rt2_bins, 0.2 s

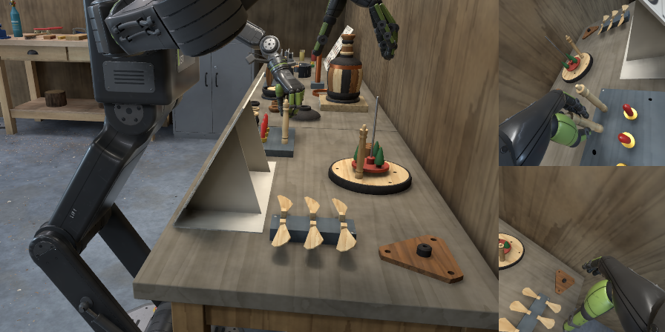R 448 -203 375, 0 0 -100, 100 0 0, 96, tips 15 -12 123, 21 106 124, 4 106 125, -13 107 122, -28 104 102. L 322 392 106, 0 0 -100, -71 70 0, 14, tips 15 -31 125, 24 -60 125, 6 -59 126, -9 -40 66, -21 -39 60. Base. Camera 362 -1007 464, -11 93 -36, 99 12 1

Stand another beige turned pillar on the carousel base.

0 128 128 128 128 128 128 0 128 128 128 128 128 128 128 128 128 128 128 128 128 128 128 128 128 129 128 128 128 255 128 126 127 128 129 128 128 128 128 127 128 127 128 128 126 128 128 128
